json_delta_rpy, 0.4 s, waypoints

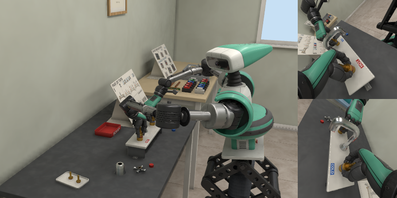R 488 -104 106, 0 -1 -100, 49 87 -1, 22, tips 17 28 124, 24 65 125, 6 65 125, -10 41 57, -22 41 52. L 487 108 107, 0 1 -100, 14 99 1, 22, tips 15 -29 124, 24 -64 125, 7 -67 126, -10 -41 57, -22 -42 52. Base. Camera -2 1510 812, 29 -90 -33, -95 -31 2

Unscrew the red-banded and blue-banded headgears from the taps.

{"right": {"position": {"x": 0.3, "y": -0.4, "z": -0.4}, "rotation": {"roll": 0.3, "pitch": 0.4, "yaw": 39.1}, "grip": 0.07, "thumb": {"thumb_x": 0.4, "thumb_y": 28.5, "thumb_z": -11.1}, "index": {"index_x": -2.4, "index_y": -15.0, "index_z": -5.0}, "middle": {"middle_x": -0.7, "middle_y": -13.0, "middle_z": -6.0}, "ring": {"ring_x": -1.0, "ring_y": 1.0, "ring_z": -1.0}, "little": {"little_x": 0.1, "little_y": 0.6, "little_z": -0.3}}, "left": {"position": {"x": 1.0, "y": 0.6, "z": -0.5}, "rotation": {"roll": -0.1, "pitch": -0.3, "yaw": 38.7}, "grip": 0.06, "thumb": {"thumb_x": 1.9, "thumb_y": -21.6, "thumb_z": -7.3}, "index": {"index_x": -1.4, "index_y": 10.1, "index_z": -3.1}, "middle": {"middle_x": -1.6, "middle_y": 12.6, "middle_z": -4.9}, "ring": {"ring_x": -0.1, "ring_y": -2.3, "ring_z": -1.3}, "little": {"little_x": 0.0, "little_y": 0.0, "little_z": -1.0}}}
